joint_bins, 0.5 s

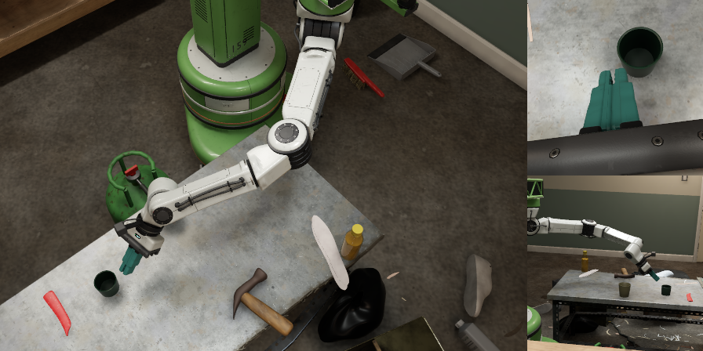R joints 50 87 102 63 -59 -42 130, 431 -746 87, 11 -70 -70, -99 -16 0, 3. Torso joints 79. Camera 1039 -843 1367, -39 36 -85, 66 75 2

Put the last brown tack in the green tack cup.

144 122 122 102 114 136 157 16 128
